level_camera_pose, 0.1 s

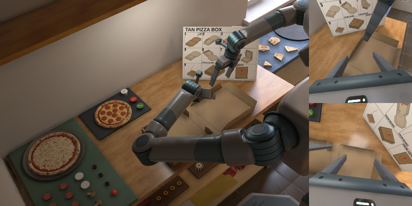R 241 1137 1268, -23 97 9, 78 13 62, 111. L 147 1164 1180, 29 75 59, 94 -10 -33, 97. Base. Camera 1279, -6 71 70, 100 9 0
R560784567477597509578513562111 L537791545529575559594490467097 B500500500

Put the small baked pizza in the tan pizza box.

R556784571470594513576516563108 L530789546517575564598486489097
